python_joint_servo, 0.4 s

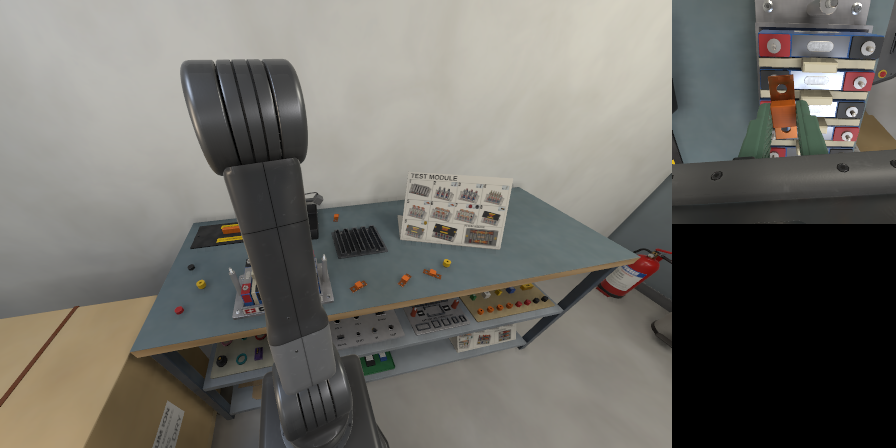R joints -11 22 95 0 62 94, 477 13 192, 0 0 -100, -99 -12 0, 21. Torso joints 530. Base. Head -11 38. Camera -84 -16 684, 77 -15 -62, -19 -98 0
arm.servo_j([-0.189, 0.386, 1.667, -0.003, 1.088, 1.646])
arm.gripper.move(0.021)
torso.move(0.530)
base.move(0.000, 0.000, 0.000)
head.move(-0.192, 0.662)

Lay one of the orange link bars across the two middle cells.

arm.servo_j([-0.315, 0.459, 1.648, 0.002, 1.033, 1.840])
arm.gripper.move(0.015)
